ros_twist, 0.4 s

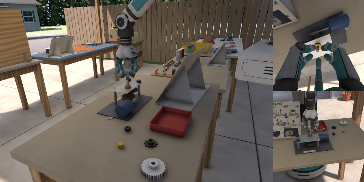R 673 122 165, 0 1 -100, 88 47 0, 36, tips 0 -26 146, 24 -8 146, 15 21 146, -15 22 146, -25 -8 146. Camera 44 775 438, 61 -70 -37, -76 -65 -3

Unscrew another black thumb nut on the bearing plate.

twist: {linear: {x: 0.146, y: -0.162, z: 0.000}, angular: {x: 0.00, y: -0.01, z: -0.91}}
gripper: {position: 0.036}
thumb: {thumb_x: 0.000, thumb_y: 0.000, thumb_z: 0.000}
index: {index_x: 0.000, index_y: 0.000, index_z: 0.000}
middle: {middle_x: 0.000, middle_y: 0.000, middle_z: 0.000}
ring: {ring_x: 0.000, ring_y: 0.000, ring_z: 0.000}
little: {little_x: 0.000, little_y: 0.000, little_z: 0.000}
